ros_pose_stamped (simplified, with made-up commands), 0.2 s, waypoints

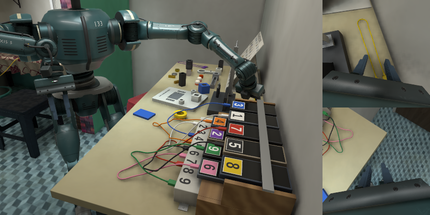R 403 -159 140, 42 0 -91, 1 -100 0, 28. L 485 629 44, -13 53 -84, 97 23 0, 48. Base. Camera 1137 -202 503, -78 43 -45, 48 88 1
right_pose: {position: {x: 0.4029, y: -0.1585, z: 0.1399}, orientation: {x: 0.977, y: 0.004, z: 0.213, w: 0.000}}
right_gripper: {position: 0.0279}
left_pose: {position: {x: 0.4851, y: 0.6294, z: 0.0445}, orientation: {x: -0.593, y: -0.753, z: -0.177, w: 0.224}}
left_gripper: {position: 0.0481}
base: {forward: 0.0000, left: 0.0000, turn_left: 0.000}

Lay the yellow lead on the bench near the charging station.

left_pose: {position: {x: 0.4856, y: 0.6302, z: 0.0369}, orientation: {x: -0.593, y: -0.753, z: -0.177, w: 0.224}}
left_gripper: {position: 0.0507}
